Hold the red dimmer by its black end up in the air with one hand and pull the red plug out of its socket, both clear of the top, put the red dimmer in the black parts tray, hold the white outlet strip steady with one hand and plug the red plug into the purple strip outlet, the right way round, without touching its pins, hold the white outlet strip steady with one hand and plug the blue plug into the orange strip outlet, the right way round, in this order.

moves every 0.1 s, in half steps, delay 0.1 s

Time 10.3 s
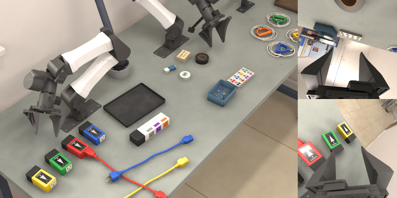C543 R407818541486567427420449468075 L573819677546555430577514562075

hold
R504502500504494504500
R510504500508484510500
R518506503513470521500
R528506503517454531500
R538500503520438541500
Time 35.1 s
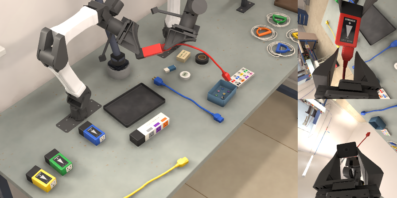C543 R491781610585529457515566574050 L513776613464570439508567573048

L500518492504498498460
L500518492504498498460
L500518492504498498460
L500518492504498500472
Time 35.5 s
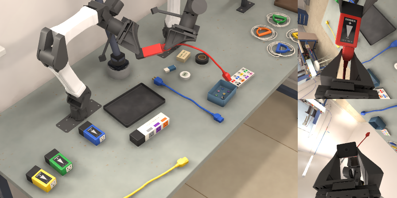C543 R491781610585529457515566574050 L513776613464570439508568573027

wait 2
R498484490494506490500 L504518490504496498500
R491494482486504499500 L533516479500486488500
R481506473478500511500 L567516467495474476500
R469516463469498521500 L602510456491462466500
R458526456461494533500 L632502449488452455500
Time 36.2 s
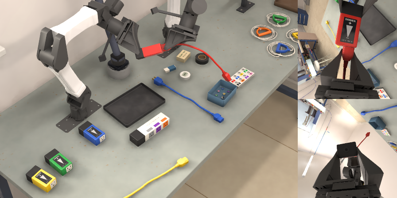C543 R491781610585529456515566573050 L514776613465571439507567573027

R450534450456492538500 L660496444484442449500
R442542448452490546500 L688490441482434443500
R436546444450490552500 L708484440480428439500
R432550439446488558500 L726478441478422435500
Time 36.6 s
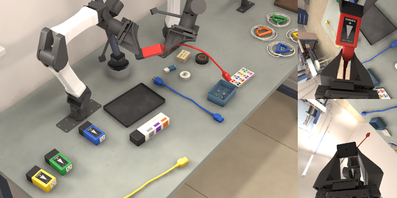C543 R490781609585529455515568572050 L514777612467571438507568573027

R430550437444486560500 L738474443477418433500
R430550435444486562500 L748470445475414431500
R430550437 L748468449
L742470451477416433500
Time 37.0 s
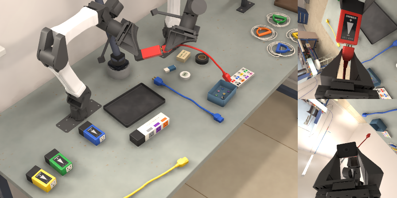C543 R489782608584529454514570570050 L517777611470571436507568573027

hold
hold
R483500481487496514500
hold
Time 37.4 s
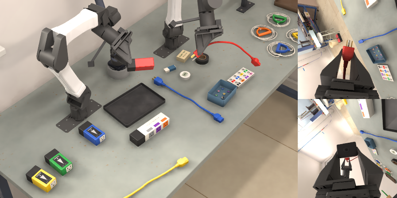C543 R482788602578540452492583555050 L545778606510571430500570571027

hold
hold
hold
hold
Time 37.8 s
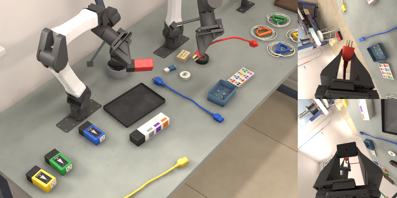C543 R481789601577541452490584554050 L546778606512571430501570571027

hold
hold
hold
hold
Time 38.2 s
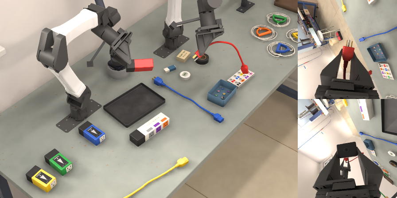C543 R481789601577541452489584554050 L546778606512571430501570571027

hold
hold
hold
hold
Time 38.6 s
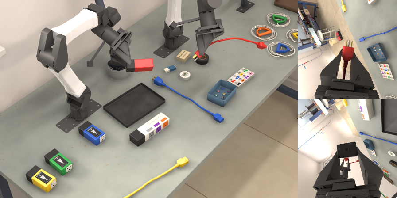C543 R481789601577541452489584554050 L546778606512571430501570571027

hold
hold
hold
hold
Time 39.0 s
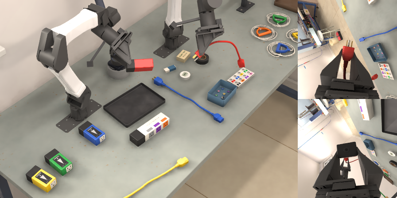C543 R481789601577541452489584554050 L546778606512571430501570571027

hold
hold
hold
hold
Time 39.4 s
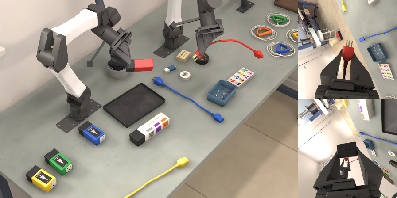C543 R481789601577541452489584554050 L546778606512571430501570571027

hold
hold
hold
hold
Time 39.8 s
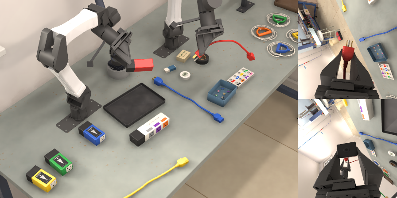C543 R481789601577541452489584554050 L546778606512571430501570571027

hold
hold
hold
hold
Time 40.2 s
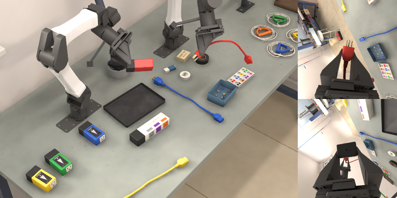C543 R481789601577541452489584554050 L546778606512571430501570571027

hold
hold
hold
hold
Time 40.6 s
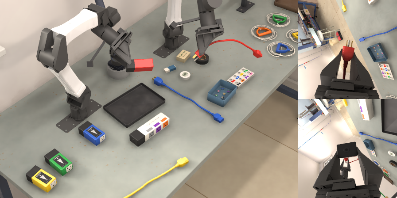C543 R481789601577541452489584554050 L546778606512571430501570571027

hold
hold
hold
hold
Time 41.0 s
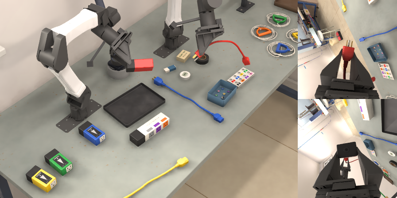C543 R481789601577541452489584554050 L546778606512571430501570571027

hold
hold
hold
hold
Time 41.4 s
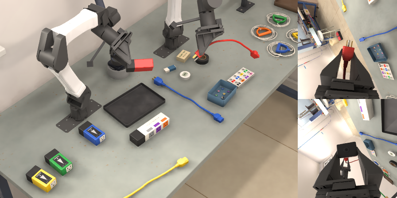C543 R481789601577541452489584554050 L546778606512571430501570571027

hold
hold
hold
hold
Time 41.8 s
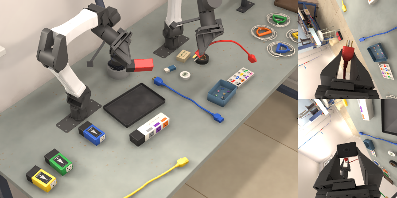C543 R481789601577541452489584554050 L546778606512571430501570571027

hold
hold
hold
hold
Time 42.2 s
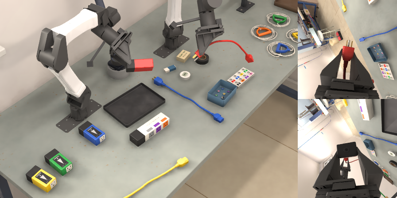C543 R481789601577541452489584554050 L546778606512571430501570571027

hold
hold
hold
hold
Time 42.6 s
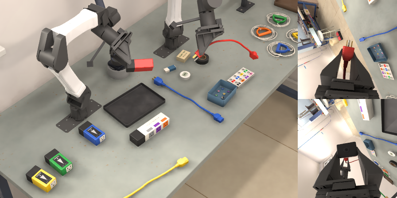C543 R481789601577541452489584554050 L546778606512571430501570571027

hold
hold
hold
hold
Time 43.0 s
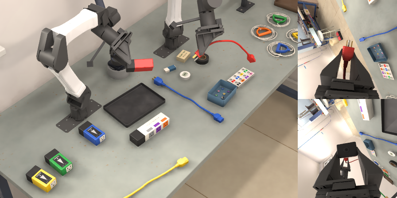C543 R481789601577541452489584554050 L546778606512570430501570571027

hold
hold
hold
hold
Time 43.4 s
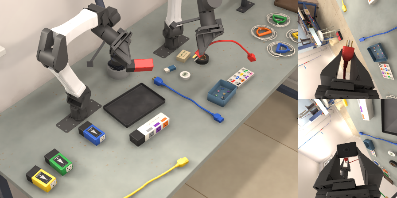C543 R481789601577541452489584554050 L546778606512570430501570571027

hold
R494506498504506496500
R494518500512514492500
R490532500522522489500
R488546502529530487500
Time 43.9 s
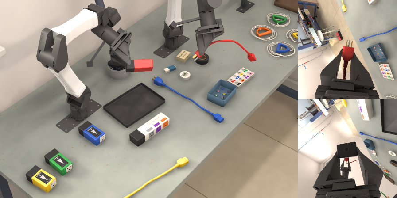C543 R481789601577541451491583556050 L546778606512570430501570571027

R484558503535536485500
R482566503539540483500
R480570503543542482500
R478572503545544480500
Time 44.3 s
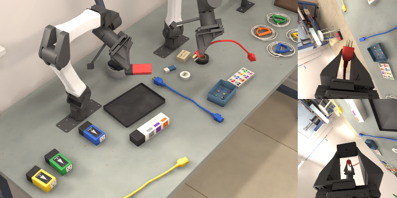C543 R480795602573544447504575566050 L546778606512570430501570571027

R480570501545546480500
R480568501545546480500
R484568505547546480500
R488568510549544478500
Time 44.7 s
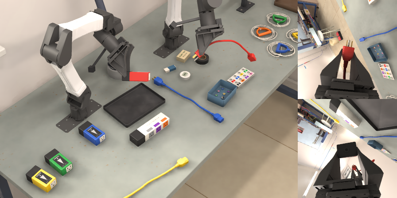C543 R477804603567548443521560577050 L546778606512570430501570571027

R492566512549544476500
R493562514551544474500
R493562514553544474500
R491560516553544474500
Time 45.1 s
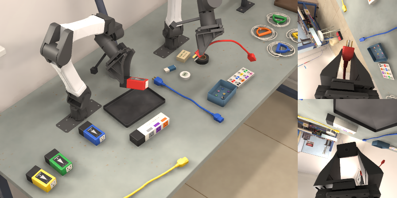C543 R475812604561554442539543581050 L546778606512570430501570571027

R487562516555546474500
R485564515555546474500
R487564516555546474500
R491566514553544476500 L504468490488498494500
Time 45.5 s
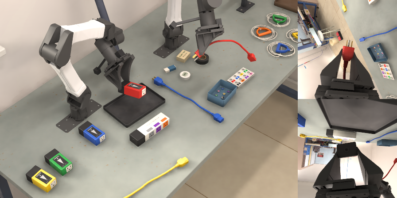C543 R473820605556560443556523579050 L546778606512570430501570571027

R495566514547540478500 L504494488496500488500
R497566514541536480500 L505524482505504482500
R498568510531528485500 L495544470509510472500
R496572506520520491500 L484562455513518464500
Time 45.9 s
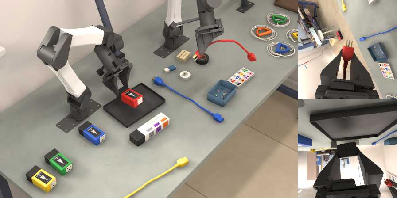C543 R472828606552565445569506572050 L545778606514570430502570571027

R494570504512514496500 L468572437516524459500
R492568502508510500500 L457576422518528455500
R490560504504508504500 L451576422518530457500
R490550504504506504500 L453568426514528460500
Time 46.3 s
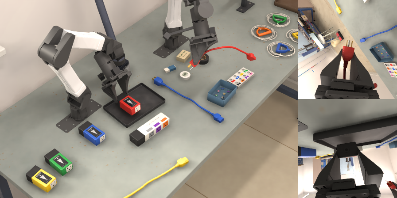C543 R470837605549568445574502568050 L540787600516574434519563575027

R492538504 L464544439507522466500
L478520451501516472500
R498518502504502500500 L491500464
L501488470493506484500
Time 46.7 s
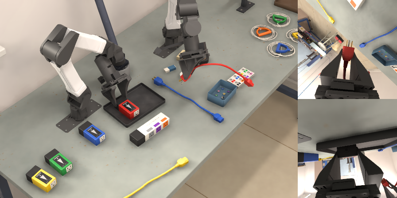C543 R469841606547569445575503567050 L532797594517577439534553577027

hold
hold
hold
hold
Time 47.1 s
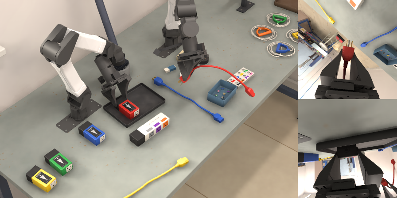C543 R469841606547569445575503566050 L532797593518577439537552577027

hold
hold
hold
hold
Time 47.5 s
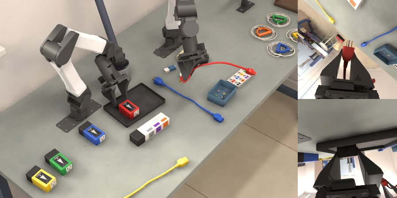C543 R469841606547569445575503566050 L532797593519577439537552577027

hold
hold
hold
hold
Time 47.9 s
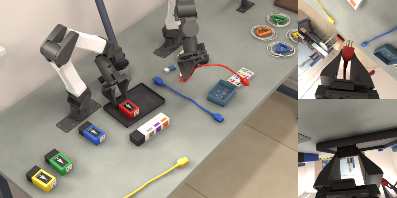C543 R469841606547569445575503566050 L532797593519577439537552577027

R500512500498498500500
R504512500496496498500
R506512498494496498500
R506514496
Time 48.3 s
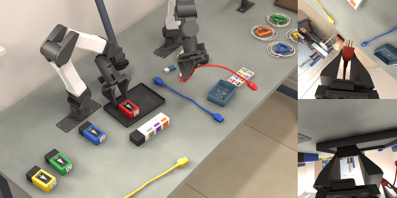C543 R469841606547569445574502567050 L532797593519577439537552577027

R504516494
R502518494
hold
hold
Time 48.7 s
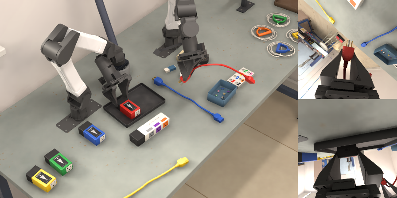C543 R470841605549567444574503567050 L532797593519577439537552577027

hold
hold
hold
hold
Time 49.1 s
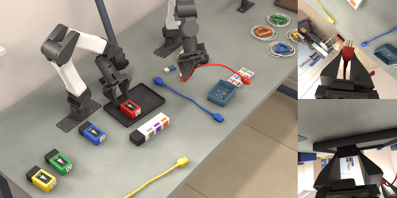C543 R470841605549567444574503568050 L532797593519577439537552577027

hold
hold
hold
hold
